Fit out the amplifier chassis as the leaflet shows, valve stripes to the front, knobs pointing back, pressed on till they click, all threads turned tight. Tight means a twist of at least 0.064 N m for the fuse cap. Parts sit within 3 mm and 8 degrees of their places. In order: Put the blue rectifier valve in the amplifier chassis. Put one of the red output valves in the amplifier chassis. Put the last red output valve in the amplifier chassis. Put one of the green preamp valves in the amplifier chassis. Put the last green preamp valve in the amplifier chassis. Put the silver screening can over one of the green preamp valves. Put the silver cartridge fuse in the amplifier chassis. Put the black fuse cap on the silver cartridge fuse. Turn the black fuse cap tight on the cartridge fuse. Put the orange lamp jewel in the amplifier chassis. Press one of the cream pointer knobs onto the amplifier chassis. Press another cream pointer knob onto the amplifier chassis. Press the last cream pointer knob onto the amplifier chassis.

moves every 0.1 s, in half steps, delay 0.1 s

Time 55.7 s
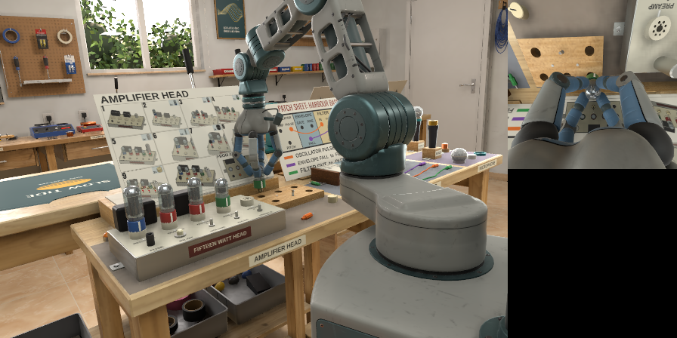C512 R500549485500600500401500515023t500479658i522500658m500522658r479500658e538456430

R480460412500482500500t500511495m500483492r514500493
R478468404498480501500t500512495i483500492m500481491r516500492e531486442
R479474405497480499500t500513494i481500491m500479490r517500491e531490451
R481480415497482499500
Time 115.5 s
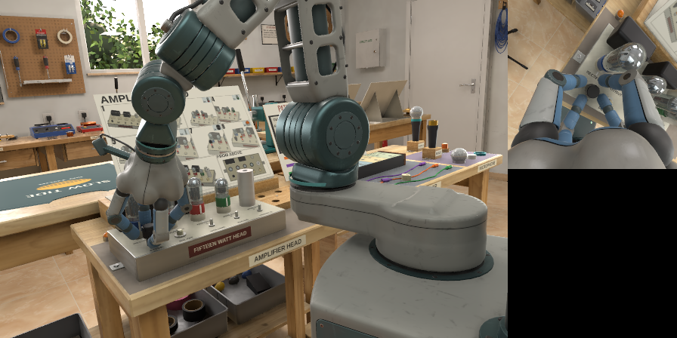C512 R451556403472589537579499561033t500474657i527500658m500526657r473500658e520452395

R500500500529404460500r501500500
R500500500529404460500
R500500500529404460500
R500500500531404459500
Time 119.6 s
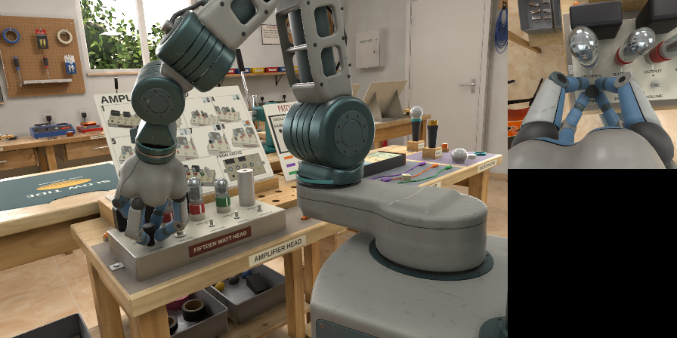C512 R451556403472589536592535484020t500480656i519500657m500519657r481500657e520453396

R500498500483560524500
R500498500473586536500i487500493r515500493
R500500500472596541500t500510496i486500493m500487494r517500492
R500500500472596541500t500512495i485500492m500485492r518500491
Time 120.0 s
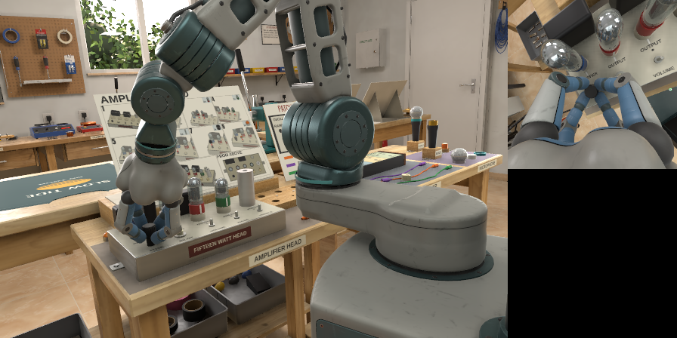C512 R451556403473589537560546434021t500479657i517500656m500519657r481500658e520453396

R498500501472596541500t500513494m500484492r519500490
R498500501470596542500
R498500501470598542500r520499490e501504506
R498500501472598541500
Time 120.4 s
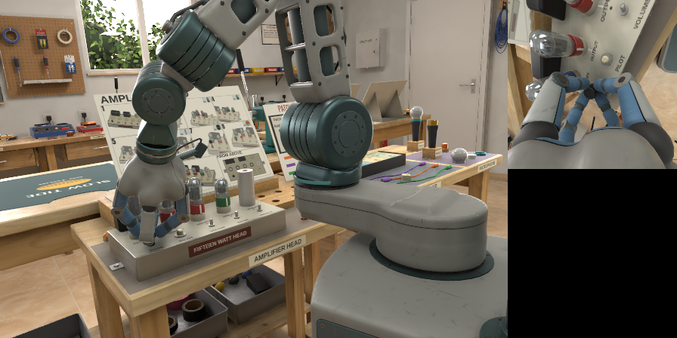C512 R452556403473589537487535407019t500481657i516500655m500519656r480500659e520453396

R498498501472596541500i487499494m499484492r521499488
R496498502470596542500t500510495i488499495m499484492r521499488
R496498502471596544500
R497500504471598544500t500509496i487499495m499485492r522499488
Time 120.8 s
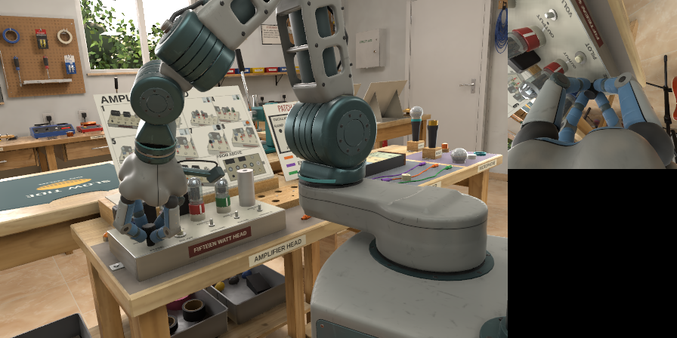C512 R452556403473589537423503437017t500483656i517500655m500519656r479500659e520453396

R497500504472598541500i486499494m499484491r522499487
R499502503472596541500t500508497i486499494m498484492r522499487
R499502503472596541500m498484492
R499502503470596542500t500507497m498483491
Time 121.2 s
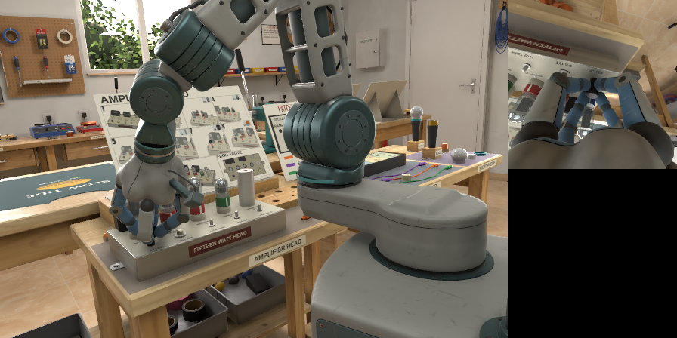C512 R451556403473589537405469505018t500483655i518500656m500520657r480500658e520453396

R499502503470596542500i485500493m498482490
R499502503472598541500m498481489r521500488
R499502503472598541500m498481489r520500489
R499502503473596543500i484500492m498481489r519500490
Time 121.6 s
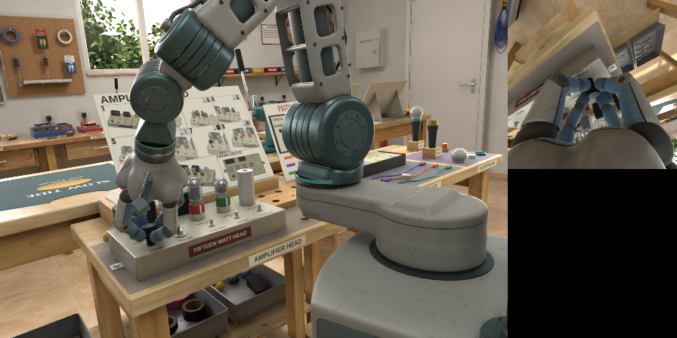C512 R451556403474589536446455571019t500483655i518500657m500521658r483500657e520453396

R499502503473596543500m498481489
R499502503472598541500i483500491m498480489r517500491
R497502504472598541500i482501490m498479488r516501492
R497502504473596543500i482501490m498480489
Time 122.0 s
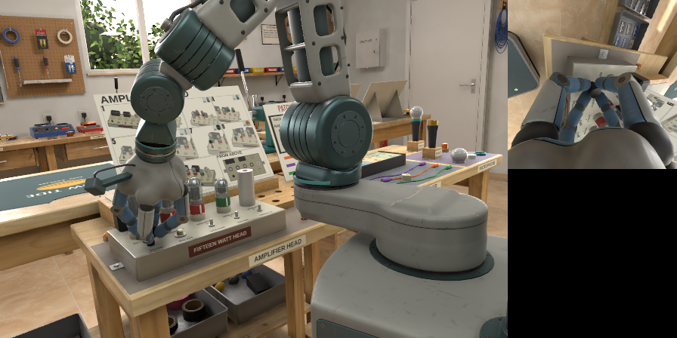C512 R452556403474589537519468593018t500482656i521500658m500520657r484500656e520452396

R495502503471598544500i480501490m499482490r515501493
R496500505471598544500
R496500502470598542500m499484492r515501493
R495500503479578533500m499487493r515501493
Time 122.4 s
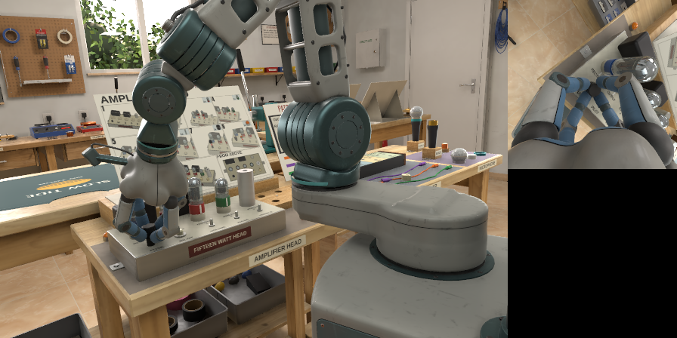C512 R452556403473589536581501559017t500481656i522500659m500517655r484500656e520452395

R496500505489540519500i476501487r515501493
Ri478501488
R496500505501502502500
hold
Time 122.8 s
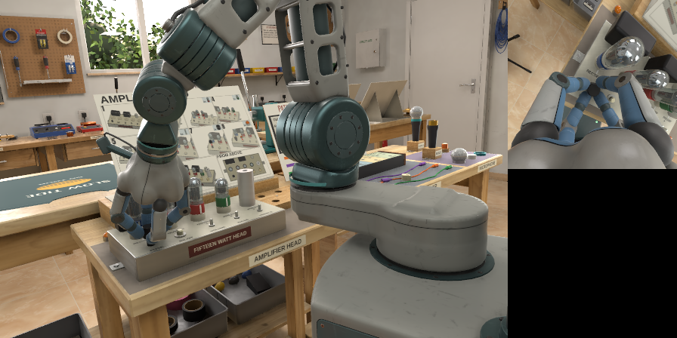C512 R452556403473589536589509544017t500481656i522500659m500516655r483500656e520452395

Rm501488494
R496500505498508505500t500512495i472500484m501485492r518500491
R496500505496520509500t500512494i471500483m501484491r519500490e498502505
R496500505496520509500m502484492
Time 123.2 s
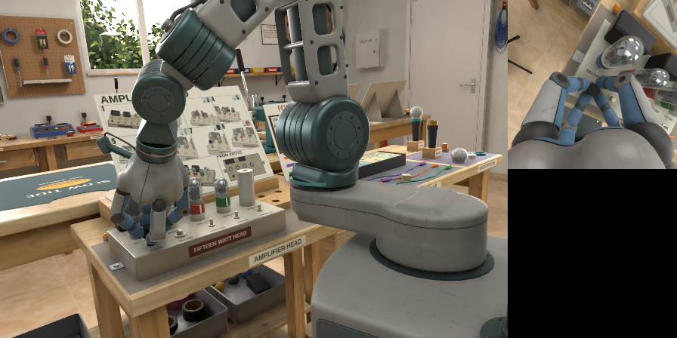C512 R452556403473589536592512539016t500481657i522500659m500516655r484500656e520452395

R496500505497512508500i473500484m502485492
Rm502486493r518499491
Ri472499484m502486493r518499491
Ri472499484m503486493r517499492
Rt500507497i485499493m501493497r509499496
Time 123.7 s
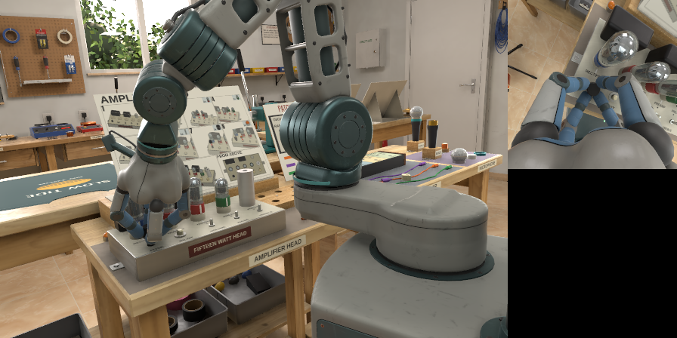C512 R452556403473589536593515534016t500480657i522500659m500516655r484500656e520452396

Rt500500499i501500500m500500499r500500499
Rt500498500i502500500m500502500r498500500
Rt500496500i504500500m500504500r496500500
Rt500495500i506500499m500506500r494500500
R497500504t500495500i504500498m500508501r493500500
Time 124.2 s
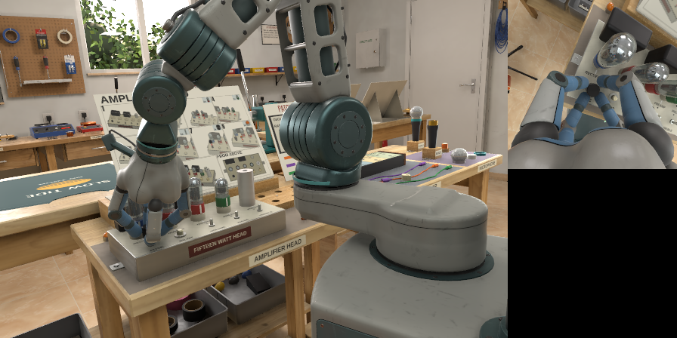C512 R451556403472589536593516533025t500476657i526500659m500520655r478500657e520452396

Rt500498501i501500499m500507502r493500501
Rt500499501m500503502r496500501
Ri499500500r499500501
hold
R504488495r501500500
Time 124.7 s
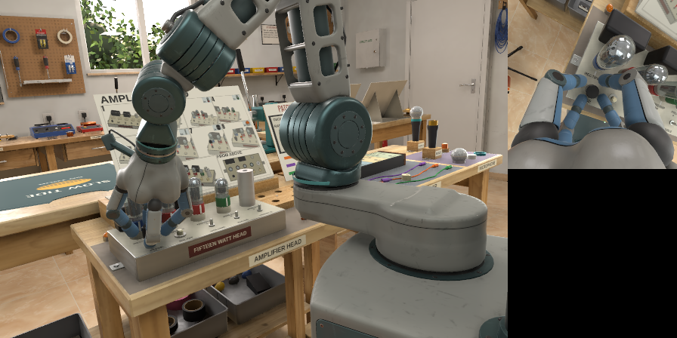C512 R451556404472589537593516533034t500474658i527500658m500526657r473500658e520452396

R510472488
R507446483498500496500
R499422485494500492500
R491414491491496487500
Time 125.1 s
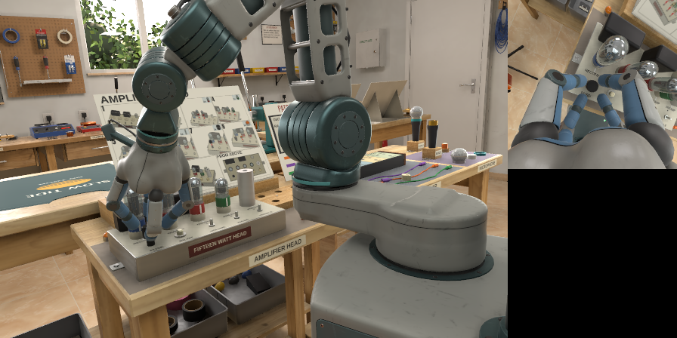C512 R452547401473590536593515533033t500473658i527500658m500526657r473500658e526452399

R484420499492488484500
R479438504494478483500
R479460511498472483500
R479478515501468484500
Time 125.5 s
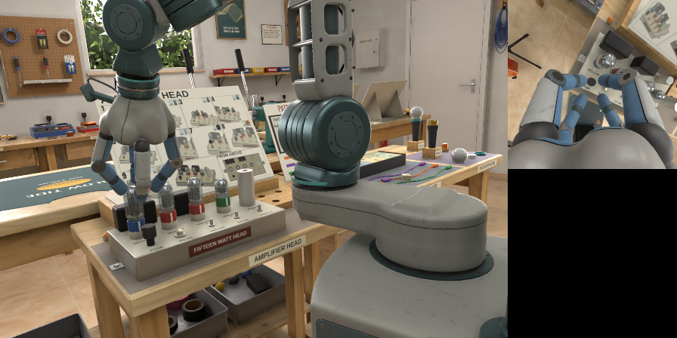C512 R449532401480594528590506543033t500473658i527500658m500526657r473500658e526452399

R479488515502468486500
R480492517503466487500
R481494516503466487500
R481496516501466488500
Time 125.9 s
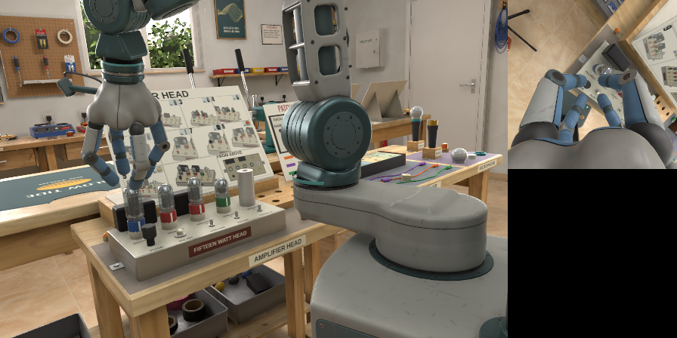C512 R445530404484595525577496564033t500473658i527500658m500526657r473500658e522452398

R481498516501466488500
R482500518502466490500m500501500
R481500516502466490500
R481502516502466490500
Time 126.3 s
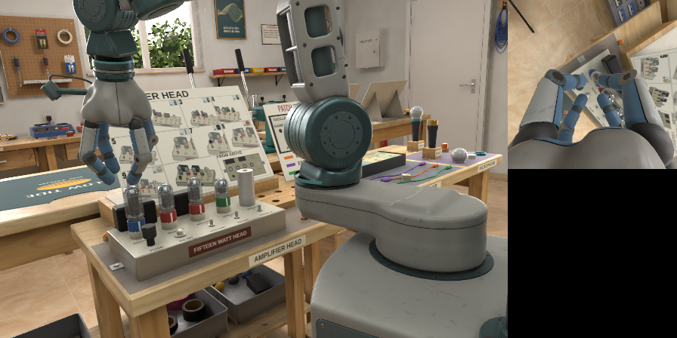C512 R441530407486597522557490581034t500473658i527500658m500526657r473500658e518453399

R481502516502466490500
R481502516502466490500
R483504515500466491500
R483504515500464491500
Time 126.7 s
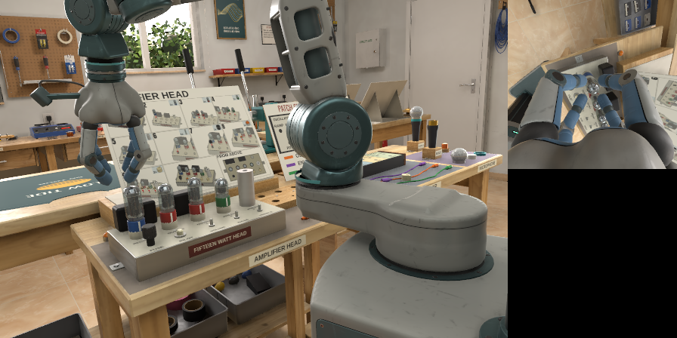C512 R437530411488597520534485593034t500473658i527500658m500527657r473500658e514454399

R482504518500466491500
R482504518500466491500
R482504518500466491500
R484504517500464491500
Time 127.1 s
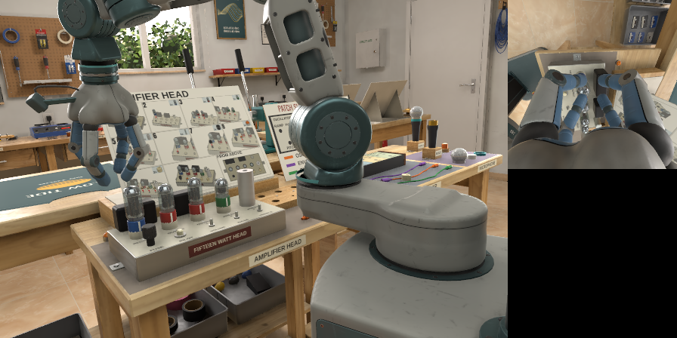C512 R433531414491598517508484598034t500473658i527500658m500527657r473500658e509455400

R481504516501464493500
R481504516501464493500
R481504516500466491500
R487502514499474494500
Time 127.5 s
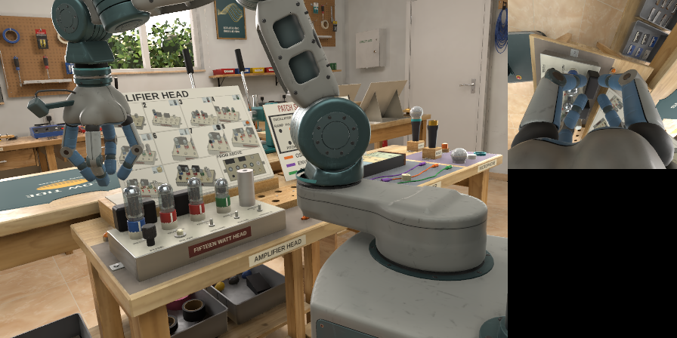C512 R430532418493599515480484597034t500473658i527500658m500527657r473500658e504457402

hold
R501498502500496500500
R500500500
hold
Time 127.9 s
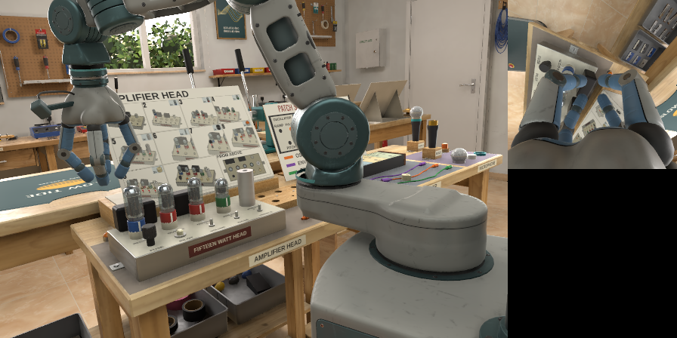C512 R429532419494599514471485595034t500473658i527500658m500527657r473500658e503458402

R495502503500494500500
R489502510500480496500
R485502514499468494500
R481504516498464492500
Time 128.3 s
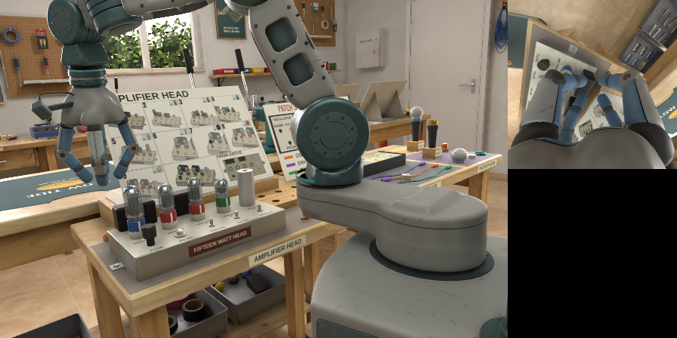C512 R427532420494599513462486591034t500473658i527500658m500527657r473500658e500459403

R482504518498464492500
R481504516499464494500
R481504516499464494500
R484506517499464494500
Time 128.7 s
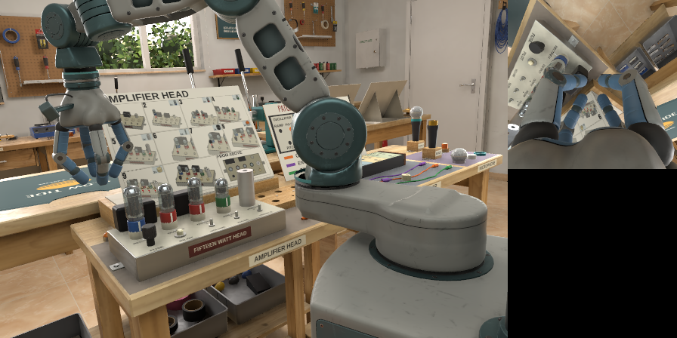C512 R423533424496599511438489578034t500473658i527500658m500527657r473500658e494462404

R484506517499466494500
R482506518497466495500
R481508516497464495500
R482510518497464495500
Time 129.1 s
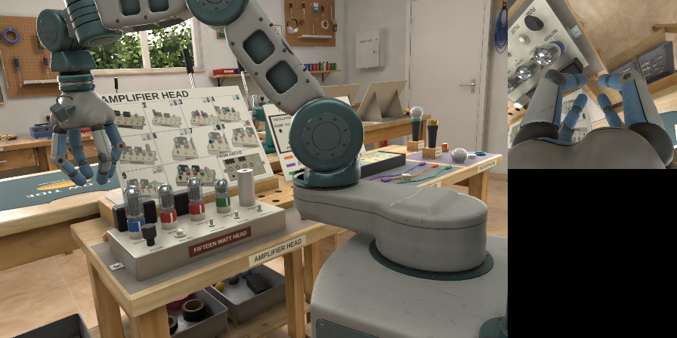C512 R419534427499600508419494559034t500473658i527500658m500527657r473500658e489465406

R484510517499464494500
R483510515499464494500
R481514516498466492500
R482518518498466492500
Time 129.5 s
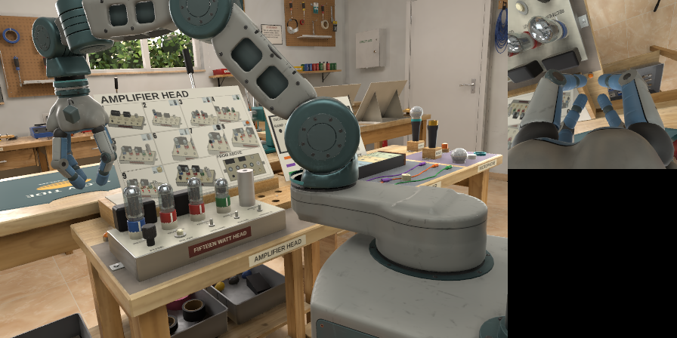C512 R416537431501600507406499535034t500473658i527500658m500527657r473500658e482470406

R483526520499466494500
R486536521501466493500
R492552520503474489500
R498574514510486488500
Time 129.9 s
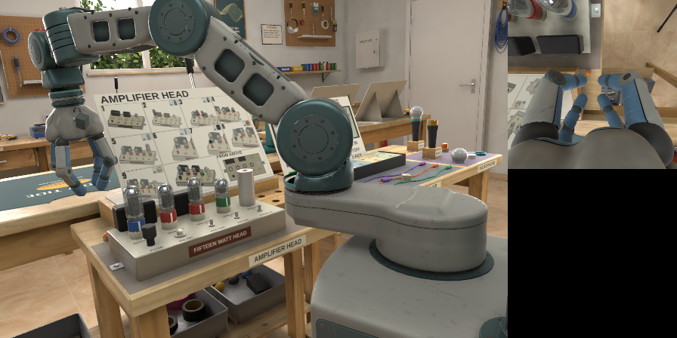C512 R413543435506600506401505511034t500473658i527500658m500527657r473500658e473476405

R505582513512494489500
R510574515511500490500
R506558512509500491500
R505542509508500494500
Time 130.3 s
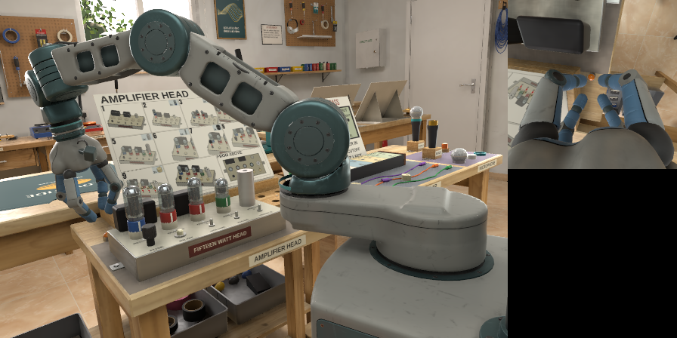C512 R414559438514598513401513508034t500473658i527500658m500527657r473500658e467483403

R505524506
R504510503
hold
hold
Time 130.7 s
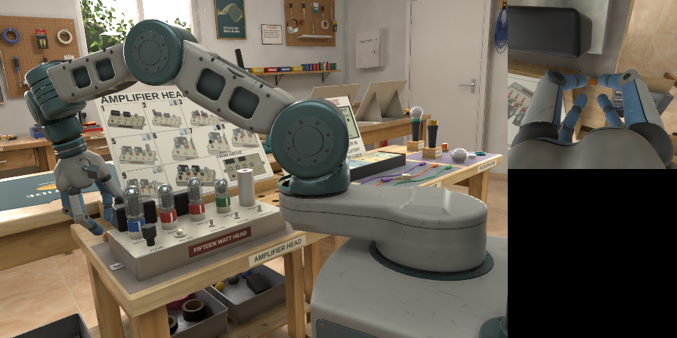C512 R414563440515597516401514508034t500473658i527500658m500527657r473500658e467484403

hold
hold
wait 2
R500516500
R500530500
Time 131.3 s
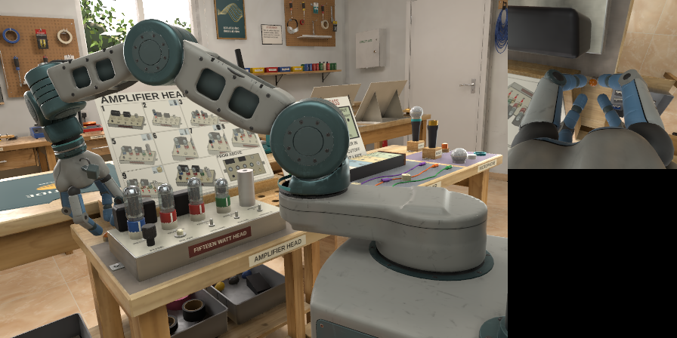C512 R414564439515598516401514508034t500473658i527500658m500527657r473500658e467484404

R501532502
R500524500
R500512500
hold
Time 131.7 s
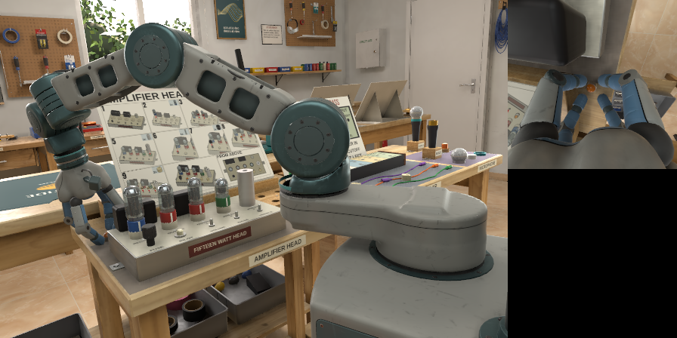C512 R414569439515597516401514508034t500473658i526500657m500527657r473500658e466485405

hold
Rt500505500i496500500m500495500r505500500
hold
Rt500505500i496500500m500495500r505500500
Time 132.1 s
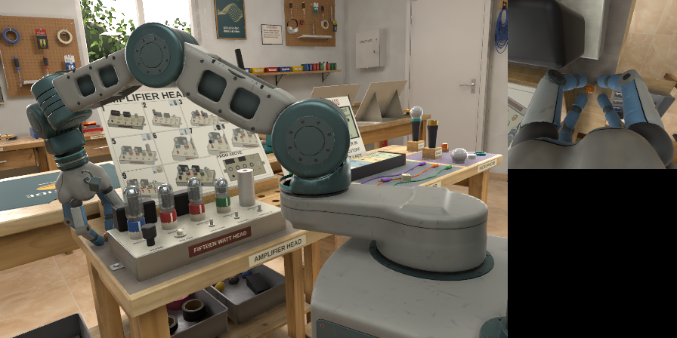C512 R414570439515598516401514508029t500476658i524500657m500525657r475500658e467484405

R501502502t500505500i496500501m500495500r505500500
Rt500505500i496500501m500495500r505500500
Rt500506500i496500500m500495500r505500500
Rt500506500i495500500m500495500r505500500
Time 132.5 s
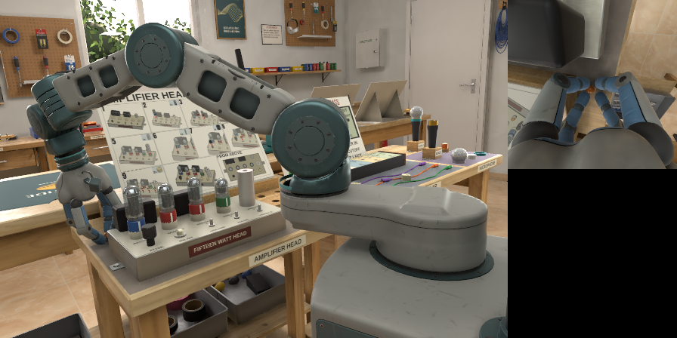C512 R414570439515598516401514508017t500482658i519500657m500519657r481500658e467484405

Rt500500499i495500500m500495500r500500499
Rt500499499i495500500m500500499
Rt500504498i499500499m500497498r504500498
Rt500508498i496500497m500494497r510500497
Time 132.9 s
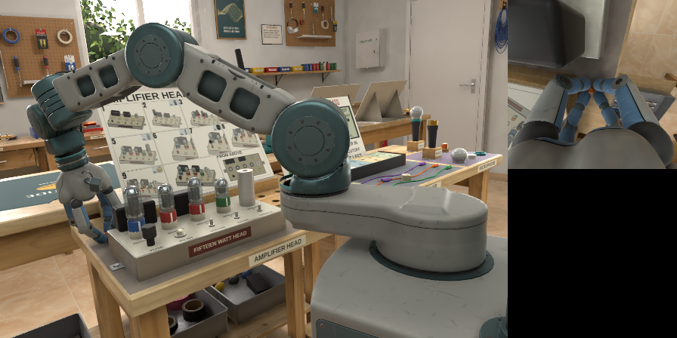C512 R414570440515598516401514508015t500483658i514500658m500516658r481500657e467485405

Rt500508497i494500496m500492496r511500496
R497500495
R494500488m500492497
R492500484
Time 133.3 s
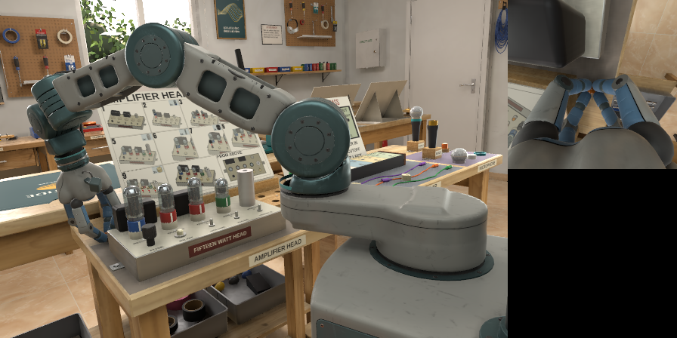C512 R414570439515598516401514508011t500485657i514500656m500516657r483500658e466485404

R494500483i495500498
R495502487m499492496
R496502493i496500498m499492496
Rm499492496
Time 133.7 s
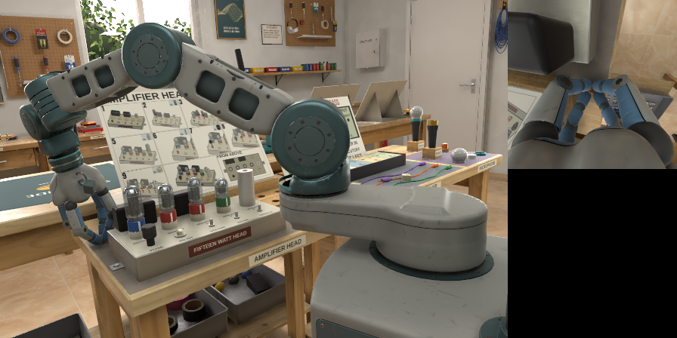C512 R413570436515597516401514508011t500485657i513500656m500515657r483500658e466485403

hold
hold
Rt500503499i498500499m499496498r505500498
Rt500499500i500500501m500499500r499500500
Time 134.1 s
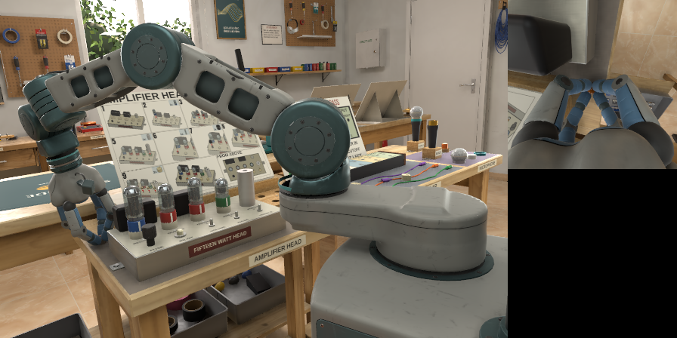C512 R413570436515598516401514508011t500485658i513500656m500515657r483500658e466485403

Rt500498500i502500500m500502500r498500500
Rt500496500i504500500m500504500r496500500
R501500502t500492500i509500500m500508500r493500500
Ri509500501m500508500r493500500
